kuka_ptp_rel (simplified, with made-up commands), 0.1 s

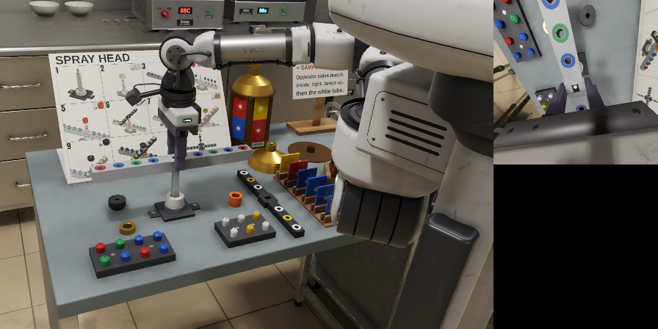R joints 65 106 -94 107 -75 82 -27, 714 -90 130, 0 0 -100, 92 -38 -1, 34. Torso joints 635. Base. Camera 45 507 590, 56 -69 -46, -75 -66 9

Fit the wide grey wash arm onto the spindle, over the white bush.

PTP_REL {A1 -0.04, A2 -0.12, A3 -0.15, A4 0.04, A5 -0.16, A6 -0.13, A7 0.07}
GRIP(0.0)
